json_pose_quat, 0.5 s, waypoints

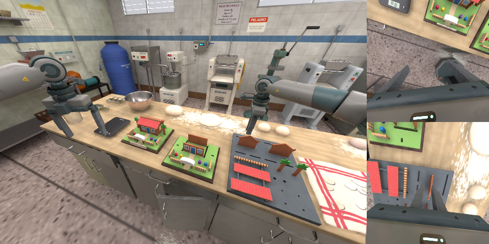R 646 -424 154, -1 0 -100, 89 -45 -1, 24. L 575 365 252, 0 0 -100, 0 -100 0, 128. Base. Camera 144 -8 593, 81 -7 -58, -9 -100 0
{"right": {"position": [0.646, -0.424, 0.154], "rotation": [0.004, -0.852, -0.523, 0.003], "gripper": 0.024}, "left": {"position": [0.575, 0.365, 0.252], "rotation": [0.000, -1.000, 0.000, 0.001], "gripper": 0.128}, "base": [0.000, 0.000, 0.000]}

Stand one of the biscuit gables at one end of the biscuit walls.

{"right": {"position": [0.649, -0.451, 0.136], "rotation": [0.002, -0.852, -0.523, 0.000]}}
